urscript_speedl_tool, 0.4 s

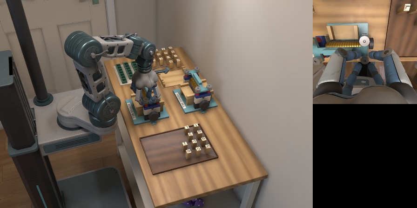R -49 1001 1126, 0 100 0, -47 0 -88, 35, tips 0 -27 157, 27 0 157, 0 27 157, -27 0 157. Base. Camera 1141, 0 68 74, 100 0 0

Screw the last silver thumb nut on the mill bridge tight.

speedl(in_tool([-0.020, 0.018, -0.184, 0.00, 0.00, 0.00]), a=5)
rq_move(137)
set_thumb([0.000, -0.047, 0.000])
set_index([0.048, 0.000, 0.000])
set_middle([0.000, 0.051, 0.002])
set_ring([-0.048, 0.000, 0.002])
set_base([0.000, 0.000, 0.000])
